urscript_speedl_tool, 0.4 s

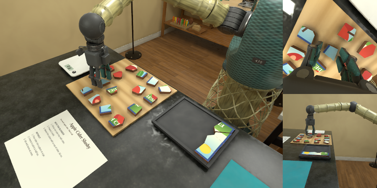R -171 466 600, -1 100 0, 45 0 89, 54. Camera 505, 0 68 73, 100 0 0

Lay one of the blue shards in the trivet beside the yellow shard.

speedl(in_tool([0.000, 0.000, 0.006, 0.00, 0.00, 0.00]), a=5)
rq_move(166)
